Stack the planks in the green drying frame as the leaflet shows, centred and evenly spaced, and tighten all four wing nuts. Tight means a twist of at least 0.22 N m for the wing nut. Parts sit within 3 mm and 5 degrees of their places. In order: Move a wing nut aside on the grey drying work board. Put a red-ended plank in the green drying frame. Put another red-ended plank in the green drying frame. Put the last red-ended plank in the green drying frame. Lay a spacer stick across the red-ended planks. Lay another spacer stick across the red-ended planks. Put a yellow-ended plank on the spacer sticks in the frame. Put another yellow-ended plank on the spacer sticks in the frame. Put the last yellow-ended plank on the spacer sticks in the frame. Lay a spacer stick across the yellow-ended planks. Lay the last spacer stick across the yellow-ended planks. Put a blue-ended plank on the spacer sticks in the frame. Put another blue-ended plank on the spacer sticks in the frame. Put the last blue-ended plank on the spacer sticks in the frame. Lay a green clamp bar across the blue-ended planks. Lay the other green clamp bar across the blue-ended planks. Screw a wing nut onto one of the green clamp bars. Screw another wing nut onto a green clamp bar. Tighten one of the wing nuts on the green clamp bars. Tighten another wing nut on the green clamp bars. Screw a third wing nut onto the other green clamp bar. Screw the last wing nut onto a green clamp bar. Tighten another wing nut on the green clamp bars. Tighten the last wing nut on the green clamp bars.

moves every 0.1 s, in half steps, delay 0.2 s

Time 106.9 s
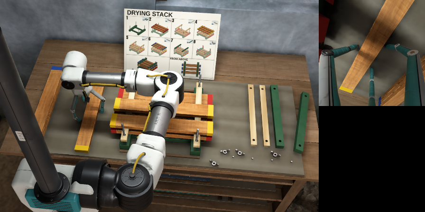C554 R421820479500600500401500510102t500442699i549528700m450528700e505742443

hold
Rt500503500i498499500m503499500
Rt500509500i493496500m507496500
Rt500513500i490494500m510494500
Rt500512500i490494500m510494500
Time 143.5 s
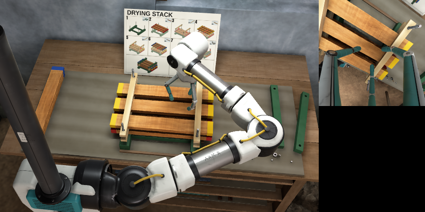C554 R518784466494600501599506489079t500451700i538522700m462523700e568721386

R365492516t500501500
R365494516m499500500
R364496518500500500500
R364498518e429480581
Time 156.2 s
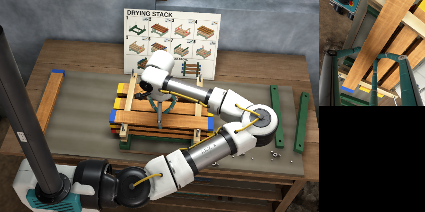C554 R499793450501600498511502599043t500456699i508518695m492518695e566717390

R498498500
R498500500
R498500498
hold
hold
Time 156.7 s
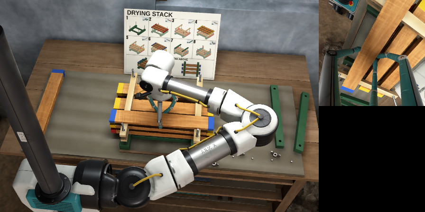C554 R500793451501600499511501599043t500456699i508518695m492518695e566717390

Rt500514499i498493499m502493499
Rt500499500i500500501m500500501
R498498498i501500500m499500500
R498496498t500499500i502500500m498500500
R498484498t500499500i503500500m497500500
R492470499500498498500t500498500i503501500m497501500
R469460506500492498500t500491500i517504502m482504502
R440458514500482500500t500486500i531507503m469507503e470466544
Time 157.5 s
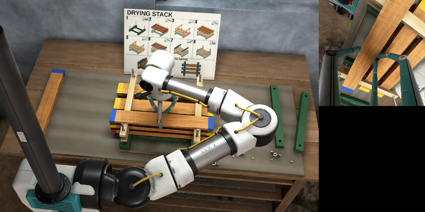C554 R500792450501600498511502599048t500454699i510520695m490520695e566717390

R406466524500472500500t500484500i532508503m468508503
R385474529500464500500t500489501i522506502m478506502
R373482531500458500500t500496501i510503501
R370488533500456500500t500501500i504501500e421474592
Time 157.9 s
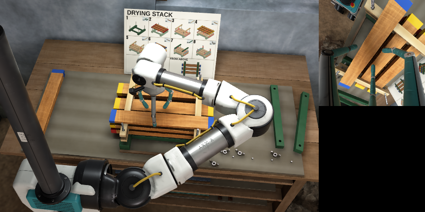C554 R491786453501600499502501600090t500439699i539526699m461526699e561711397

R370492533502456502500t500503500i502500500m498500500
R371494531502458502500t500504500
R371496531502458502500t500504500
R370496533502458502500t500505500e401496576
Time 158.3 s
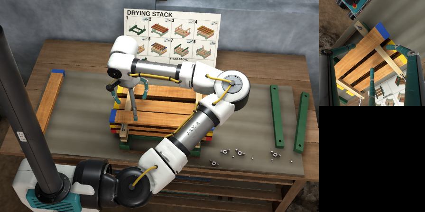C554 R469784459502600499476502597105t500437700i549529699m451529700e546706414

R370498533500458502500e396498571
R370498533500456502500e395498563
R370498533502456502500e393508558
R371498531502456500500e390512552
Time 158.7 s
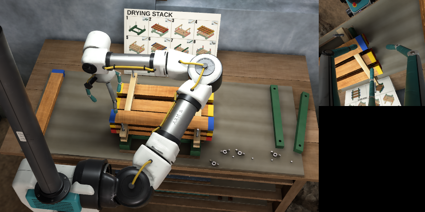C554 R446783465502600499452501588102t500442700i549529700m450529700e528704429

R373500531502458500500e391514548
R371500531502458502500e386518539
R370506533502458502500e385522533
R372508533502458502500e381524527
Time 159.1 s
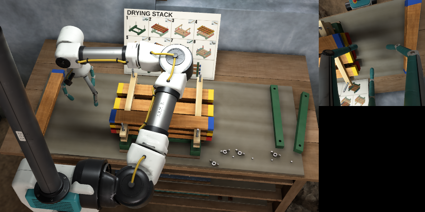C554 R424783472502600499430502572102t500442700i549529700m450529700e508705439

R373516531502458502500e378526520
R375522532502458502500
R377534530502456500500
R383546531502456500500
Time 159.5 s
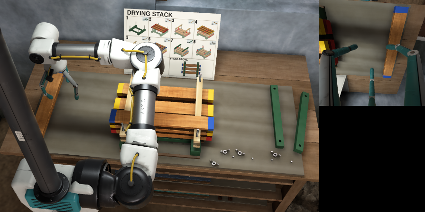C554 R401785478501600500414501551102t500442700i549529700m450529700e486709444

R394564526502458502500
R410578522502462502500e400556491
R438582514502468502500
R462578509504478501500
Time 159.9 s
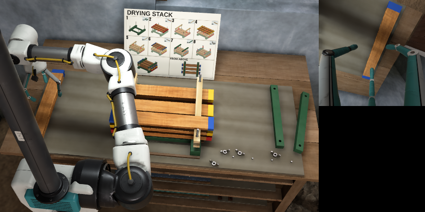C554 R380793483501600499404501527102t500442700i549529700m450529700e463718445

R484562502504488501500
R494546499
R500524498502498502500
hold
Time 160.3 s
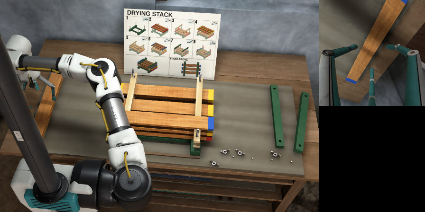C554 R371807486501600500401501511102t500442700i549529700m450529700e453726443

hold
R500498498500500500500
hold
hold
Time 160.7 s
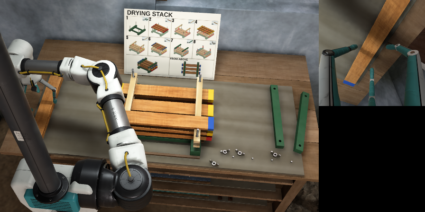C554 R371810486500600500401500510102t500442700i549529700m450529700e454728444

hold
hold
hold
R502498498
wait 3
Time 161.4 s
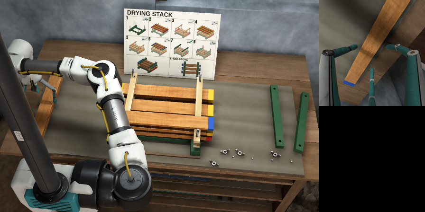C554 R371810486500600500401500510102t500442700i549529700m450529700e453728444

hold
R500510498
R500520498
R501528496
R501528496
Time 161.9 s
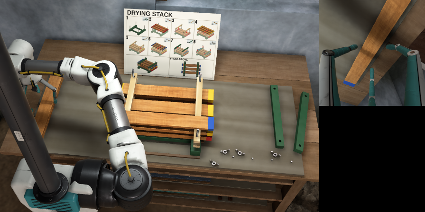C554 R372811486500600500401500510102t500442700i549529700m450529700e454728444

R501524496
R500518498
hold
hold
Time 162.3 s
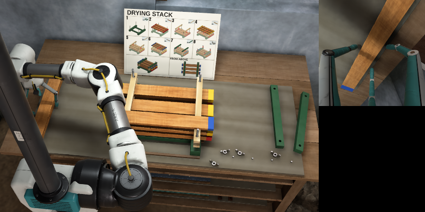C554 R372817486500600500401500510102t500442700i549529700m450529700e454731444

hold
Rt500502500i498498500m502498500
Rt500508500i493495500m507496500
Rt500511500i490494500m510494500
Rt500511500i490494500m510494500
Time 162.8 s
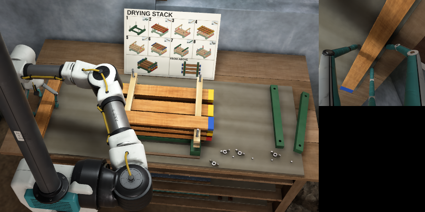C554 R372817486500600500401500510099t500444700i548528700m451528700e453732444

Rt500512500i490494500m510494500
Rt500506500i490494500m510494500
Rt500498500i490494500m510494500
Rt500512497i488492497m512492497
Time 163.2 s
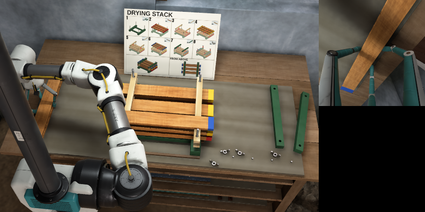C554 R372817486500600500401500510072t500456700i536521700m464521700e453732444

Rt500527494i478485493m522485493
Rt500538490i471480489m529480489
Ri477477490m523477490
Rt500539490i482473491m518473491
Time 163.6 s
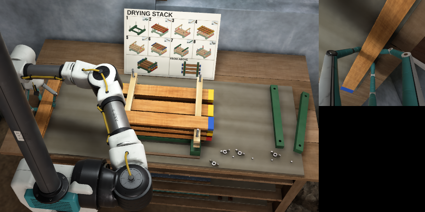C554 R372818486500600500401500510056t500457699i523519697m477519698e453732444

Rt500536492i490472494m510472494
Ri493472494m507472494
Ri494471494m506472494
Rt500538491i495472494m505472494
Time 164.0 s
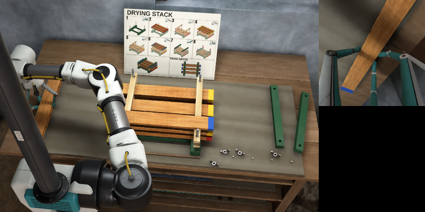C554 R372818486500600500401500510047t500457699i515518696m485518696e453732444

R500496498i496471494m504472494
R500482498i498471495m503471495
R500464498i499471495m501471495e500478498
R504436497500492500500i500471495m500471495e502462500
R511412495500484500500
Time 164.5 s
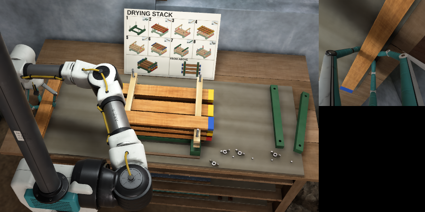C554 R372816486500600500401500510047t500455699i516516696m484516697e453732444

R525392493500474500500
R540384491500466500500
R562386486500462500500e566440507
R579394482500460498500e584442503
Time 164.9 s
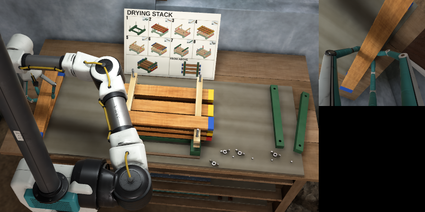C554 R374801485500600501400500500047t500454699i516515697m484515697e456724444

R597410481500460498500e596450503
R608424478498460500500e607464500
R618442477498458500500e620476496
R622454476498458500500e622484490
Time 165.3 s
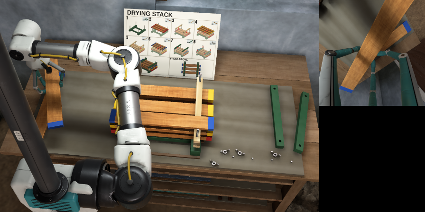C554 R389784483500600501403500475047t500454699i516515697m484515697e471714445

R626468477498460498500e625496484
R628476475498460498500e622498478
R628486475500460498500
R628490475500460498500
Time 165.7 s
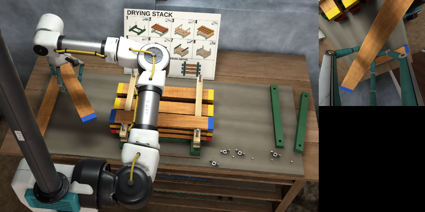C554 R411776479499600501412499452047t500454699i516515697m484515697e493710443

R628496475498460498500
R626496477498460498500e613516455
R626498477498460498500e610516448
R628496475500460498500e609516440
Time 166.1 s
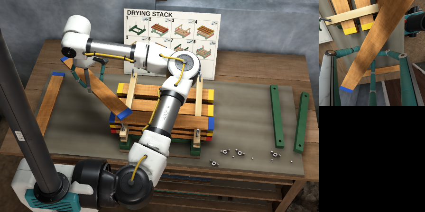C554 R434775475499600501427500432047t500454699i516515697m484515697e516712438

R628498475500460498500e603520435
R628500475500460500500e600524429
R626502477498460500500e593522426
R626506475498458498500
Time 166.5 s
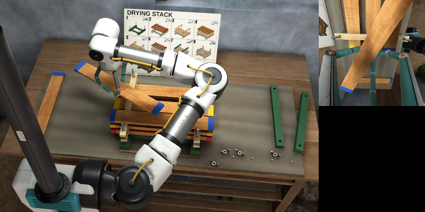C554 R458776471499600501446500416047t500454699i516515697m484515697e535715427

R626512475500458498500
R624518476500460498500
R616524477500462498500
R604530480500466498500
